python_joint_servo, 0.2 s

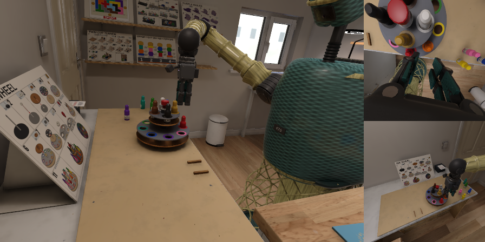R joints 137 50 59 124 -62 -81 -105, 570 -184 1046, 0 0 -100, -20 -98 0, 35. Torso joints 536. Camera 882 577 1282, -36 -86 -38, -93 35 9
arm.servo_j([2.388, 0.868, 1.036, 2.157, -1.078, -1.415, -1.829])
arm.gripper.move(0.035)
torso.move(0.536)

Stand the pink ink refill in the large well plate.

arm.servo_j([2.431, 0.916, 0.979, 2.149, -1.084, -1.436, -1.607])
